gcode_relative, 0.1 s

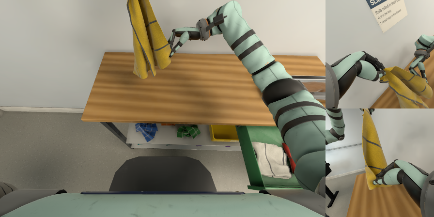R 509 -26 1053, -63 53 -56, 60 80 9, 0, tips 14 35 106, 19 41 105, 7 42 107. L 531 84 1236, 14 -35 -93, -92 30 -25, 0, tips 14 -37 103, 19 -46 105, 4 -45 104. Base. Head 0 55. Camera 126 0 1355, 47 0 -88, 0 -100 0

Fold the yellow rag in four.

T1 G91 G1 X4.7 Y-6.0 Z3.5 A-0.7 B-1.6 C-1.7 S0.0
T2 G91 G1 X3.0 Y1.0 Z-1.2 A0.2 B-0.2 C0.9 S0.0
